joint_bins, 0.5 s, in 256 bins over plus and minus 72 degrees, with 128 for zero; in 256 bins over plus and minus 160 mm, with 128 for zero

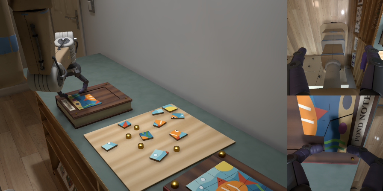R joints 7 0 36 100 -16 -105 -111, 306 -436 56, 0 0 -100, -2 100 0, 47, tips 0 -32 131, 0 31 131. L joints 116 -15 -94 91 -79 24 -73, 282 -31 330, 0 0 -100, 0 -100 0, 126, tips 0 75 146, 0 -74 147. Torso joints 664. Base. Camera -726 -132 551, 76 -48 -44, -55 -84 -3

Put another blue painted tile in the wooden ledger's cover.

120 123 139 145 135 122 134 75 128 130 128 128 124 126 128 128 128 128 128 128 128 255 128 128 128 128 128 128 128 128 128 128
